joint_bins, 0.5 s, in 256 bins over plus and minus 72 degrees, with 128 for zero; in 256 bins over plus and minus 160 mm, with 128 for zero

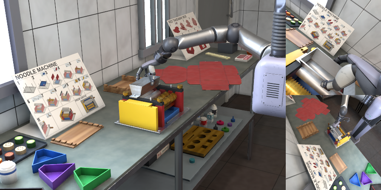R joints 110 32 69 84 -96 -49 64, 624 -32 161, 0 28 -96, 100 -1 -1, 54, tips 13 7 104, 20 74 105, 5 73 105, -8 37 47. Torso joints 769. Base. Camera -229 1378 714, 49 -80 -35, -86 -51 -3

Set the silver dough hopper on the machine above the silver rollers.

128 128 128 128 128 128 128 194 127 108 130 128 141 128 128 140 129 128 128 128 128 128 128 128
